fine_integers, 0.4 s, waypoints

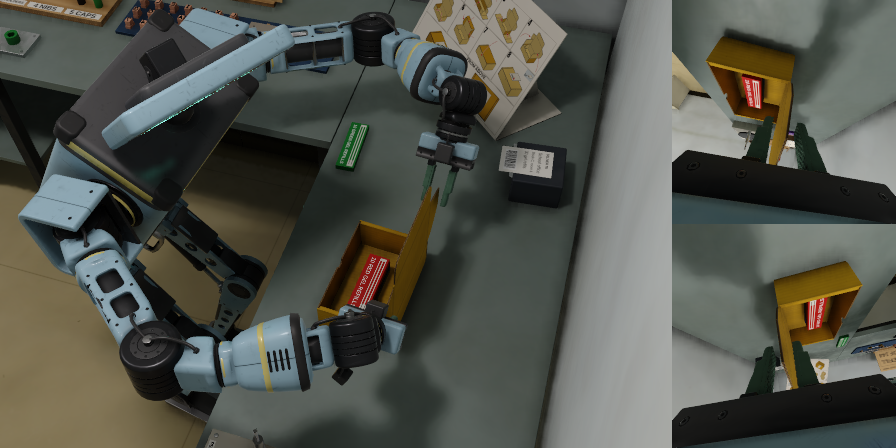R 616 -155 977, -3 67 -75, -100 -3 1, 24. L 605 144 977, 1 -67 -74, 100 3 -1, 29. Base. Camera 890 -834 2229, -28 54 -80, 91 41 -4
61590,-15470,97728,-18317,17769,7104,2352,60459,14422,97679,17660,18231,-6887,2892,0,0,0

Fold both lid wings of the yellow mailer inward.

60542,-15210,97683,-15695,19627,6128,0,59445,14148,97612,15010,20099,-5828,0,-2,-7,0
